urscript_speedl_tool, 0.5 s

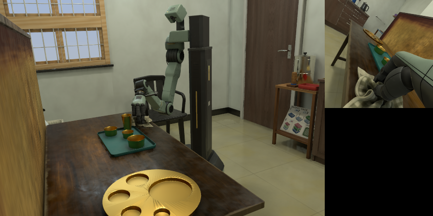R -146 440 1396, -3 95 -32, -9 -32 -94, 0, tips 19 45 149, 30 60 150, 8 61 149, -14 52 68. Base. Camera 1185, -1 25 97, 100 5 0

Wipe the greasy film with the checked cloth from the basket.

speedl(in_tool([-0.027, -0.044, -0.014, 0.00, 0.00, 0.00]), a=5)
rq_move(255)
set_thumb([0.000, 0.000, 0.000])
set_index([0.000, 0.000, 0.000])
set_middle([0.000, 0.000, 0.000])
set_ring([0.000, 0.000, 0.000])
set_base([0.000, 0.000, 0.000])
